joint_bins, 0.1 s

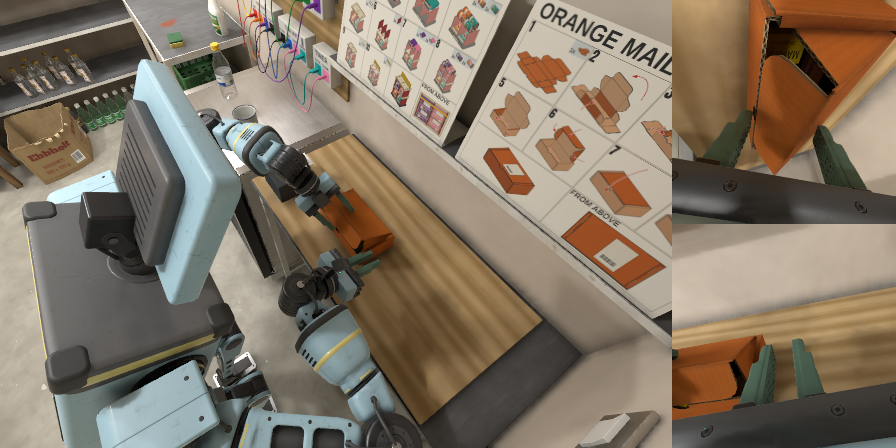R joints 110 44 -83 140 11 -96 85, 529 -153 1019, 96 1 -29, 2 -100 3, 19. L joints 119 33 -81 108 76 -61 161, 553 14 985, 39 -52 -76, 89 0 46, 64. Torso joints 366. Base. Camera 262 -414 1713, 30 47 -83, 83 -55 -1

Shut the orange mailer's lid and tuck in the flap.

128 128 128 128 128 128 128 44 127 128 128 127 127 129 127 169 128 128 128 128
